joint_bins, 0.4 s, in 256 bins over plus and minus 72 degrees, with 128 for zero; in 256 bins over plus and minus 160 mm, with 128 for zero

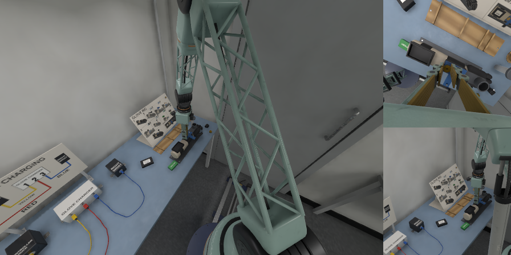R joints -6 43 116 0 22 123, 716 70 142, 0 0 -100, 89 -46 0, 24. Torso joints 223. Base. Head -14 44. Camera 60 190 857, 70 -18 -69, -25 -97 0

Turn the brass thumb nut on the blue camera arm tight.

128 128 128 128 128 136 22 128 128 128 128 128 128
